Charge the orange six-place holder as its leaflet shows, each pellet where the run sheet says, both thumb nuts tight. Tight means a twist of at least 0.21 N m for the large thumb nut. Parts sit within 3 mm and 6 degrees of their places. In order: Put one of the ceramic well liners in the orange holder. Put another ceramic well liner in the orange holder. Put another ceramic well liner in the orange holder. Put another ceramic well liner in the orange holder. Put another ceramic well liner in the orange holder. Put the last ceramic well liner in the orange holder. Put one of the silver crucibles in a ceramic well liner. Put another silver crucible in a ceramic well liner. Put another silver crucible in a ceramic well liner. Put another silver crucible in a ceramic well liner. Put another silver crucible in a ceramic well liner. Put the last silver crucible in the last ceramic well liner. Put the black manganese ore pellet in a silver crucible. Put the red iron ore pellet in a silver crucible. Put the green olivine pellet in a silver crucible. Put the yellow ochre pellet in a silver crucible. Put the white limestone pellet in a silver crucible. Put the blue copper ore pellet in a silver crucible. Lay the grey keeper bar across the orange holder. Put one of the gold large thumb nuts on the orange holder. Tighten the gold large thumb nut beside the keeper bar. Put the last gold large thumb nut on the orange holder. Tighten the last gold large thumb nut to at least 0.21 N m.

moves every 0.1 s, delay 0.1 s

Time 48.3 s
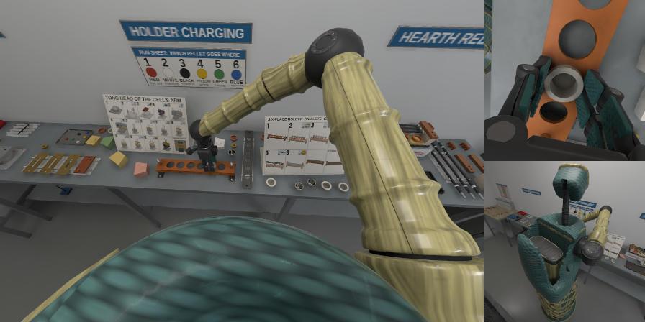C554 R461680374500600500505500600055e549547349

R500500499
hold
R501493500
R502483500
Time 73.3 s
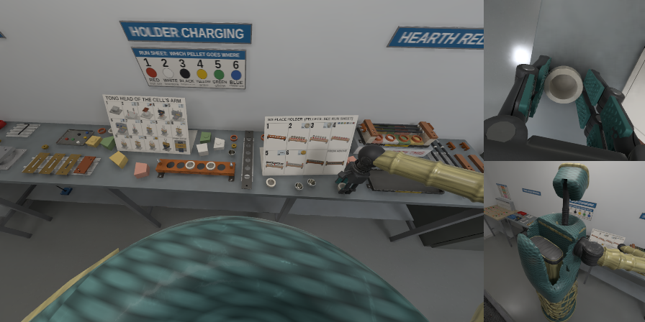C554 R622688349500600500505500600045e680581258

R497475500e502496493
R492468501
R487467503
R482471504
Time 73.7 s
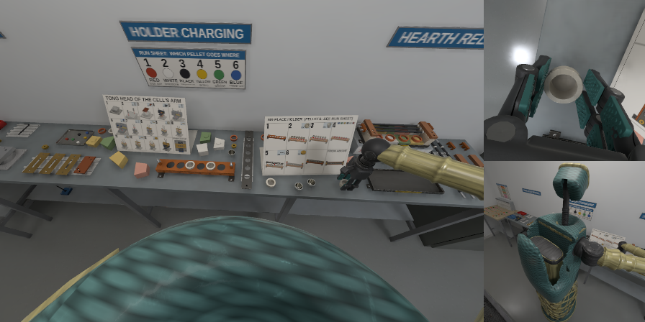C554 R619676349500600501505499600045e681577256

R476476504
R469481504
R463484506e492498524
R455490508e489501532
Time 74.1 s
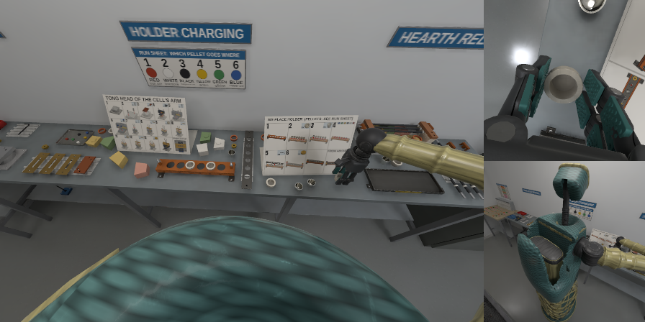C554 R608668351500600500505500600045e680574260

R449494509e485501539
R445496509e482499543
R444496508e479501544
R444497508e477503544
